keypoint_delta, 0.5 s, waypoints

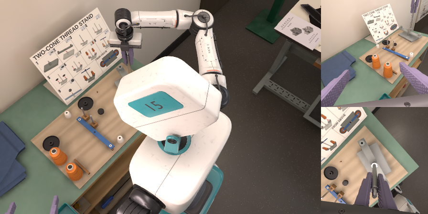R -132 1078 829, 0 100 1, 100 0 -5, 15. L -403 1017 194, -13 54 83, 99 0 15, 128. Base. Camera 1334, 1 88 48, 100 -1 0

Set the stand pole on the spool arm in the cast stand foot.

R498501500507500534492500466 L499500500 B500500500
